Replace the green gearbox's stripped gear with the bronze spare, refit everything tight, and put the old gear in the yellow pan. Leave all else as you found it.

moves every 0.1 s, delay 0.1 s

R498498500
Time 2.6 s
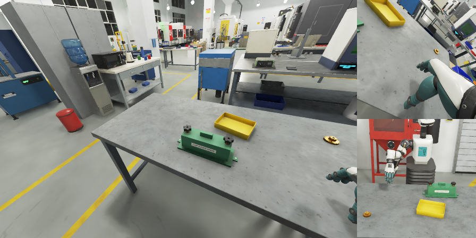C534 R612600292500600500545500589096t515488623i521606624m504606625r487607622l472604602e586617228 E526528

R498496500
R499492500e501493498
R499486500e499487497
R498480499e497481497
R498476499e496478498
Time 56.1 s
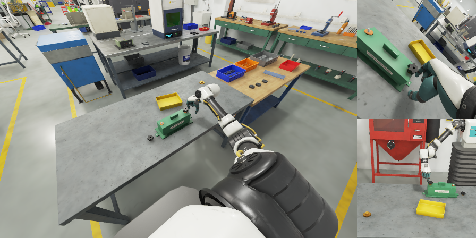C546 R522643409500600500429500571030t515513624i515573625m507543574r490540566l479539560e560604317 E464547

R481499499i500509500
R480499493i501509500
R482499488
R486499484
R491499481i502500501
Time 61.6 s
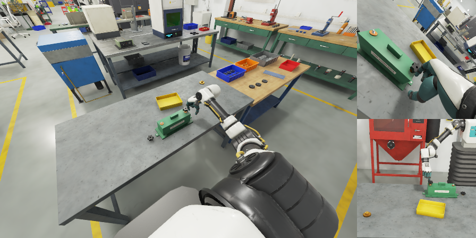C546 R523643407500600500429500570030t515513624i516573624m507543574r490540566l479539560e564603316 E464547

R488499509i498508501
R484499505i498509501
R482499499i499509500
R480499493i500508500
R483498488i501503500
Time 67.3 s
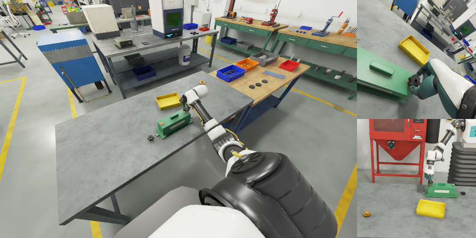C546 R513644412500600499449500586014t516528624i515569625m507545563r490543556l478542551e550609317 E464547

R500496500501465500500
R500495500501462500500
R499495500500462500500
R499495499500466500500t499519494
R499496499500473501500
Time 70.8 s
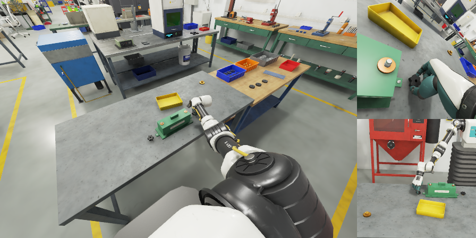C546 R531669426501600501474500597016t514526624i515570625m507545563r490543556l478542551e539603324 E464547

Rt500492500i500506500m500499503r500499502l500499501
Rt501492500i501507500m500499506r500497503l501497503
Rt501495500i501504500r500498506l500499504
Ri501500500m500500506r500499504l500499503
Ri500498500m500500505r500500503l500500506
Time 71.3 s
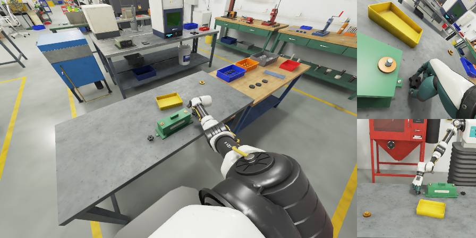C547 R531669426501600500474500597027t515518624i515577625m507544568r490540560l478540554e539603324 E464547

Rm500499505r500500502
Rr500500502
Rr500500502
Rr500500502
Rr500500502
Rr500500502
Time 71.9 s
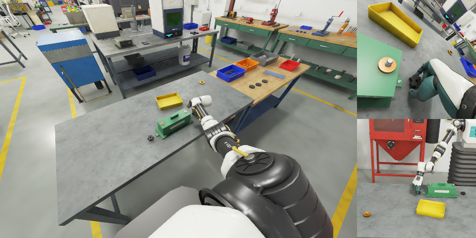C547 R531669426501600500474500597026t515518624i515575625m507543574r490540565l478540559e539603324 E464547

R500497497
hold
hold
hold
R500491498
R500482498
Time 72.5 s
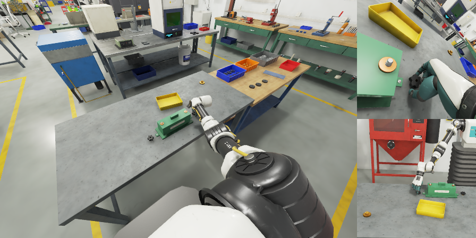C547 R531668426501600500474500597026t515518624i515575625m507543574r490540566l478540559e540604323 E464547

R500469498500498500500
R499460498500495500500
R496454495500493500500
R489454490499492501500
R477462482499492501500
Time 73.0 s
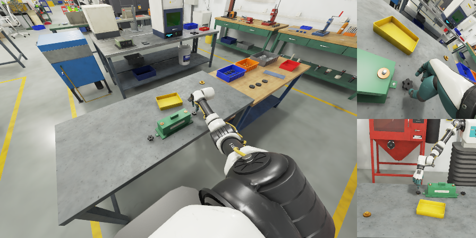C547 R529650424501600500466500594026t515518624i515575625m507543574r490540566l478540559e548604322 E464547

R467474475499492500500
R459485469500492500500
R456489467500491500500
R456492466500491500500
R456492466499491501500
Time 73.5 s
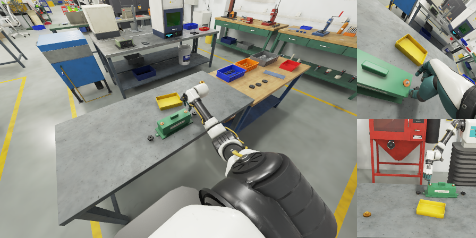C546 R510642411501600501453500588026t515518624i515575625m507543574r490540566l478540559e547611315 E464547

R457493467499492501500
R460493470499492500500
R469494476500494500500
R479495484500496500500
R489497491
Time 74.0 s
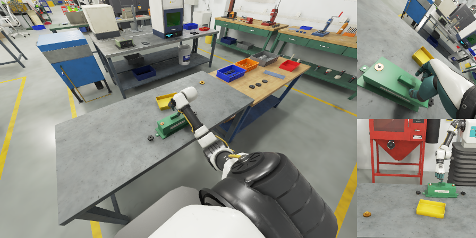C546 R494640398500600500443500582026t515518624i515575625m507543574r490540566l478540559e538617310 E464547

hold
hold
hold
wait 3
R499499499
hold
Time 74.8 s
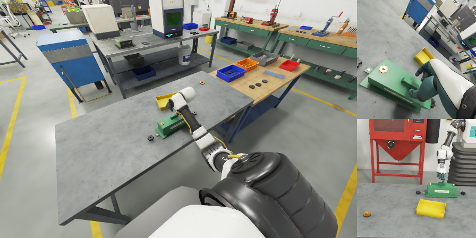C546 R492640398500600500443500582026t515518624i515575625m507543574r490540566l478540559e537617309 E464547

hold
R500498499
hold
Rt500499500i500502500m499500501
Rt500493502i501509502m499501512r500499505l501499501
Rt500482501i503520501m498513534r499502527l502496513
Rt501475499i502524499m498544547r496528551l499509538
Rt501477497i503518498m498558538r497559549l493541547
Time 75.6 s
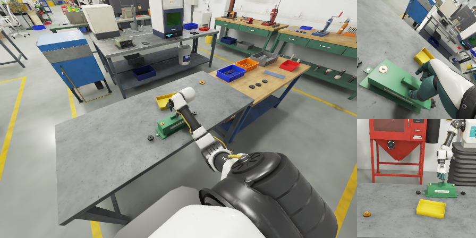C546 R492640398500600500443500582046t514507626i517590627m505547597r490538582l480536567e537617309 E464547

Ri504511498m499551517r498559529l491563531
Ri504505499m500523502r500542506l492553508
Rm500510500r501515498l499527495
Rr500508498l501512494
Rr500504499
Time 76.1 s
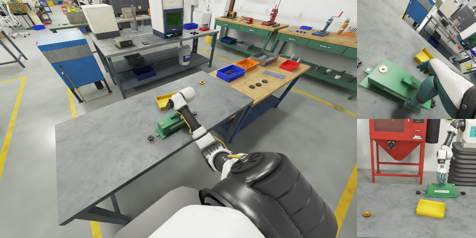C546 R492640398500600500443500582096t515488623i521605624m504605625r487603622l471599605e537617309 E464547

hold
hold
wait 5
R500506498t500508502i500495501m500495500r500494500l500496502
R500515498
R500524498i500493501r500495500l500496502
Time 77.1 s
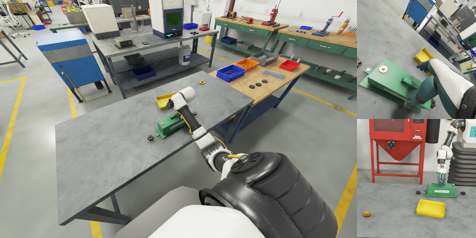C546 R492642398500600500443500582096t515491624i521602625m504604626r487604621l473600604e537618308 E464547

R499527498m500496500r500496500
R499525498m500496500
R499520499m500496500
R500510499501500501500t500504501i500499500m500501500
Rt500499500i500501500m500501500
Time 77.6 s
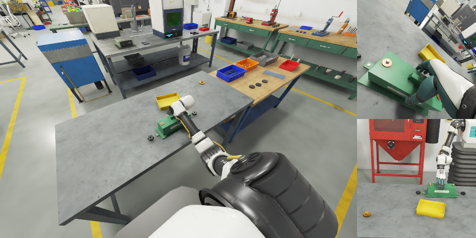C546 R492654398500600500443500582087t515496625i521597626m504598626r487598621l473596606e536620305 E464547

Rt500504500i500499500m500499499
R500498499t500507501i500497501m500497500
Rt500513501i500493501m500496500
Rt500501499i500497499m500495500r500494500l499495502
Rt499494499i500500499m500495500
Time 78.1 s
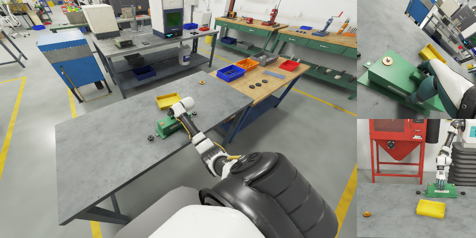C546 R492655397500600500443500582076t516503626i521593627m504596625r487598621l473596606e537620305 E464547

Ri500505499m500495500l500495502
Ri500505500m500495500r500495500
Rm500495500r500495500
Rt500499500m500495500r500495500
Rt501511502i500494501m500498500r500498500
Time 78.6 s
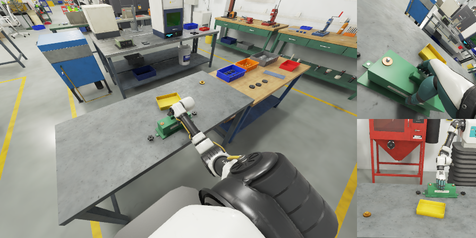C546 R492654398499600500443499582082t515496625i521598626m504589625r487589621l473590609e537620305 E464547

Rt501524501i499487501m500495499r500497500l500499500
Rt501534499i499482501m500492499r500495500
Rt501529499m500491499
Rt501528498i500488500m501489499r500493500l499499500
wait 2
R500491498t500529498
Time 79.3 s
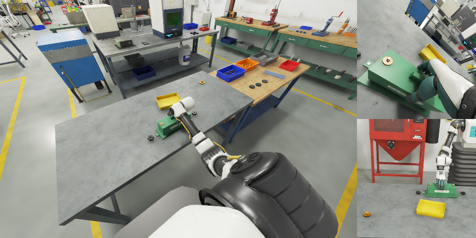C546 R492655398500600500442499582071t516503626i521588626m504588625r487588621l473589609e537620305 E464547

R500483498m500490499
R500473499
R499466498
R499463498
R499462498
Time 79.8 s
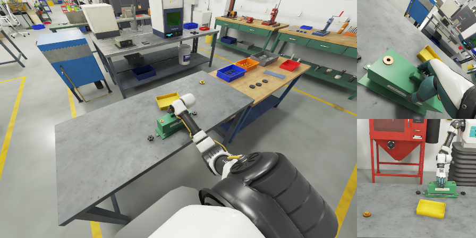C547 R492646397499600500443500582070t517503626i521588626m504588625r487588622l473588610e538618307 E464547

R499463500
R500465500
R500467499t497529498r501494500l500502500
R499464499
R494459502
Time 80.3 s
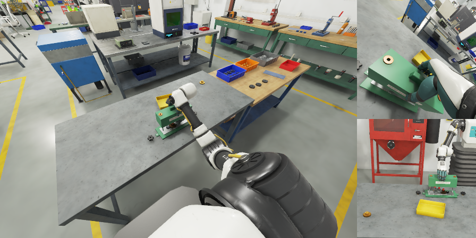C547 R492631397499600500443500582070t517503626i521589626m504588625r487588622l473589609e538615312 E464547

R488456507t497529498l500499500
R476465516
R465478524
R457490530
R456497531
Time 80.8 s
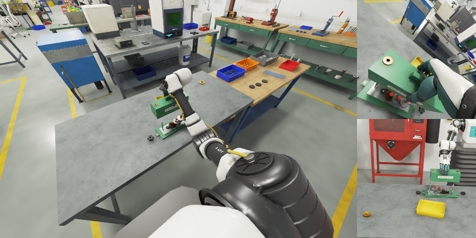C547 R482617405499600500443500582070t516503626i521588626m504588625r487588622l473589609e519605322 E464547

R463510526
R473522518501499500500
R485537510
R494547503501500500500
R499553499
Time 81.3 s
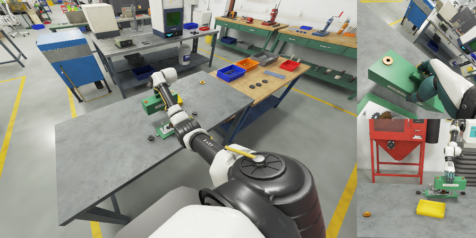C547 R468628416500600499442500582070t516503626i521589626m504588626r487588622l473589609e508599323 E464547

R501553498t497529498r501494500
R500549498
R500543497
R500530497
R500516498
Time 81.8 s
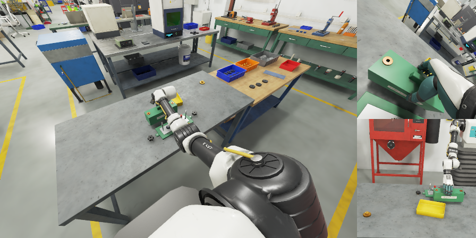C547 R468654416500600499442500582070t515503625i521588626m504588626r488588622l473589609e508601321 E464547

R500504498
R500498498
hold
hold
R500499498t498515500i500494500m500495499r500497500
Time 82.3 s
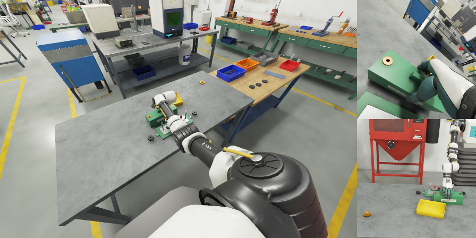C547 R468658416500600500443499582071t515503625i521588626m504588625r488588622l473589609e507601321 E464547

Rt500501500i500500501m500499500r500500501l500501500
Rt500498500i500502500m500502500r500502500l500502500
Rt500496500i500504500m500504500r500504500l500503499
Ri500504500m500504500r500504500l500504499
hold
Ri500503500m500507500r500507500l499507497
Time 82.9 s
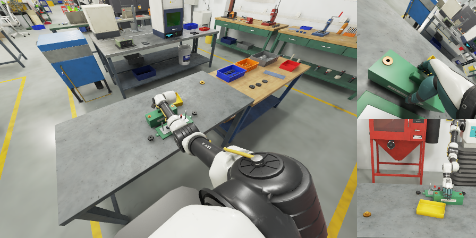C546 R468658416500600500443500582080t515498625i521594627m503593625r487593622l473593608e507601322 E464547

Rt500499500i500503499l499507497
Rt500498500i500504499r500505499
Rt500497499
hold
Ri500501500r500501500
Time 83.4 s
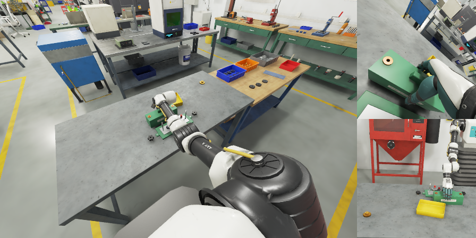C546 R468658416500600500443500582088t515496625i521598626m503599625r487599621l472600605e507601322 E464547

hold
R500497498t500499500
R500490498
R501481498
R503469498
R508462496
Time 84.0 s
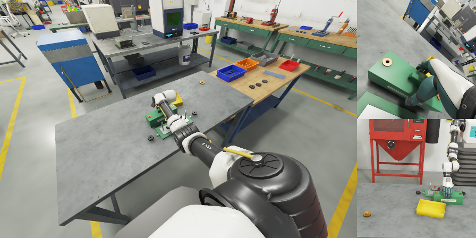C547 R468653416500600500443500582090t515494624i521599626m503599625r487600621l472600605e508602321 E464547

R522465493
R536475489
R549486486
R554494485
R555498485
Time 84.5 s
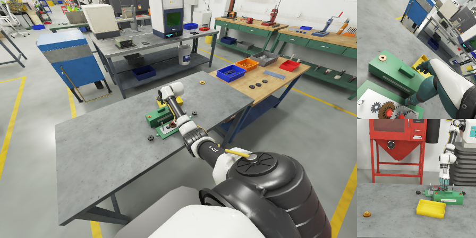C546 R484641412500600501443499582090t515494624i521599626m503599625r487600621l472600605e526610318 E464547

R552500485
R540501488
R527502491
R513500495
hold
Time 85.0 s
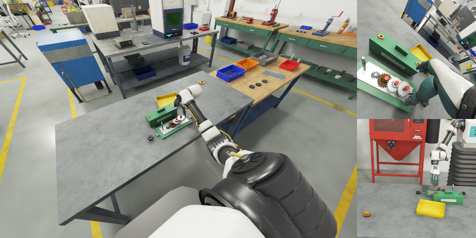C546 R503642407500600500443500582090t515494624i521599626m503599625r487600621l472600605e545612314 E464547

hold
R499499499
hold
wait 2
Rt500499500i500502500m501501500r500498500
Rt500497499i501504499m501503500r500482499l501492503
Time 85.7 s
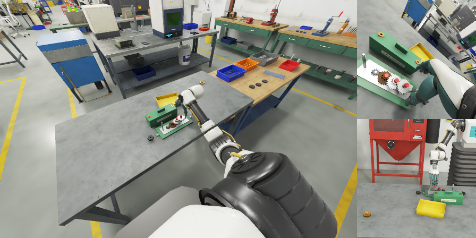C546 R504642407500600500443500582090t515494624i521599626m503599625r487600621l472600605e545612314 E464547

Rt500495499i502505499m502505500r501452484l504465503
Rt500495499i503505499m502506500r502445459l507442483
Rr503461447l506449459
Rr501486461l503474453
Rr501498483l501495472
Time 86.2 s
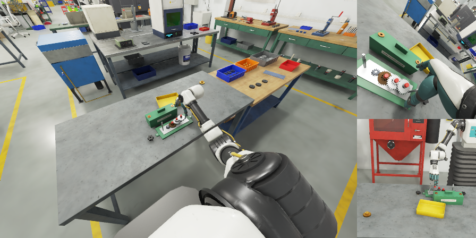C546 R504642407500600500443500582096t515488623i524604625m506606626r490540576l479538580e545612314 E464547

Rr500500496
Rt500505502i500494501m500495500l500501497
R500493498t500511502i500488501m500489500r500500499l500501497
R500489498t500512501i500490500m500488500
Rt500512500m500488500
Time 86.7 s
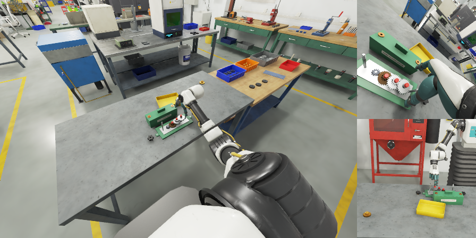C546 R504641407500600500443500582086t515496625i524594627m506598625r490540566l478539560e546612315 E464547

R500498498t500509500i500494499m500488500
R500511497t500510500i500490500m500488500
R500523495t500511500i500489500m500488500
R500527495t500510500i500489500m500488500
R500522496t500509500i500489500m500488500
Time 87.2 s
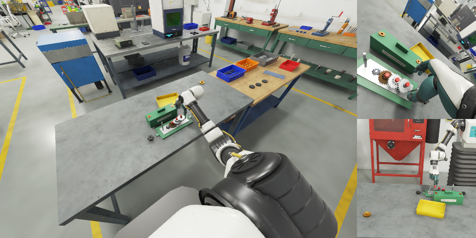C546 R504646406500600500443500582054t515512625i524582626m506580626r490540566l478539560e545614312 E464547

R500516498t500509500i500488500m500489500
R499512498t500509500i500494500m500494500
Rt500509500i500494500m500496500
Rt501506499i500495499m500495499r500500499
R500498499t500503500i500497500m500499500r500501500
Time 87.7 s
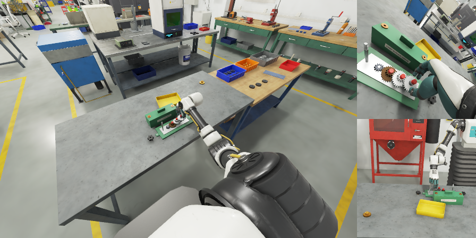C546 R504654405500600500443500582029t515525625i524569626m506568626r490540566l478539560e544615311 E464547

hold
Rr500500501
Rt500505500i500494500m500495500
Rt500506500
Rt500506500i500494500m500494500
Rt500506500i500494500m500495500
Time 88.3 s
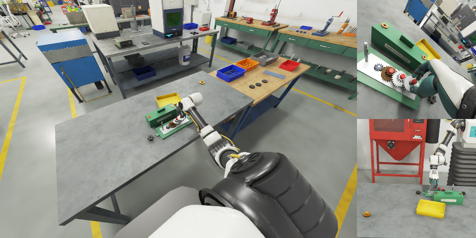C546 R504654405500600500443500582016t515531625i524562626m506562625r490540566l478539560e544615311 E464547

Rt500506500i500494500m500495500
Rt500506500i500493500m500495500
Rt500501499i500498499m500494499
Rt500507497i499496498m500498498r500500499
Rt501516495i498492497m500495497r500500497l501501498
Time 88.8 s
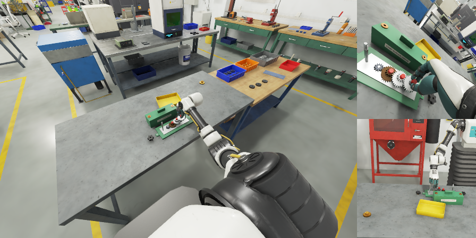C546 R504653405500600500443500582008t515534625i525557626m506557626r490540566l478539560e544615311 E464547

Rt502523492i497489496m500492496
Rt503524491i497488496m500491496r500500497l501500497
Ri497488495m499490495r500500497l501500498
Ri497487495r500500497l500500498
Rt504519493i498488496m499492496r500500497l500500498
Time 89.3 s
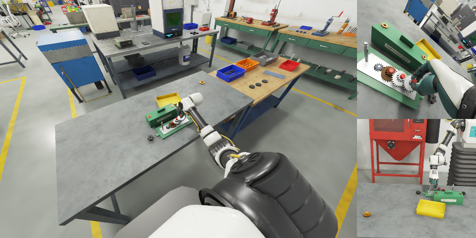C546 R504654405500600500443500582005t514536624i524557626m506557625r490540562l479540556e544615311 E464547

Rt504520493m500492496r500500497l500500498
Rt504521492i497488495m500492496l500501498
R499497499r500501497l500501498
R499496499t504521492l500501498
R499495499l500501498
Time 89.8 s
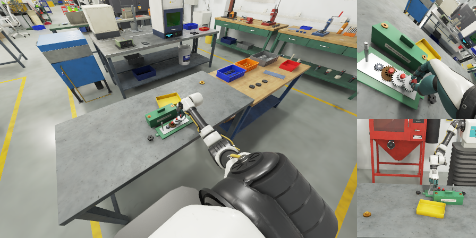C546 R504654405500600500443500582005t514536625i524557626m506556625r490541558l478541553e544615311 E464547

R499493499t505522491i497487495r500501498
R499492499
R499491499
R500493498t503522492r499502499
R500496498500500499500
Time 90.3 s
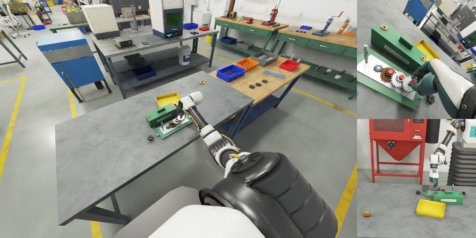C546 R504651405500600500443500582004t517538624i524558626m505555624r490542556l478541551e545614312 E464547

R500497499t501520492i497485494
R500497499
hold
hold
hold
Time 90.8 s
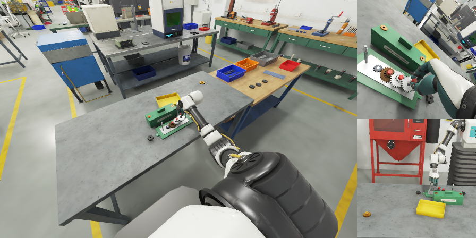C546 R504651405500600500443500582004t516538624i524558626m505555624r490543556l478541551e545614312 E464547

R501492497t500517493i497487495m500494497
R506486495t500515494i497488495m500495498
R519484489t500514495i498489496m500496498
R533487482t500513496m501497499
R543492476t500512496
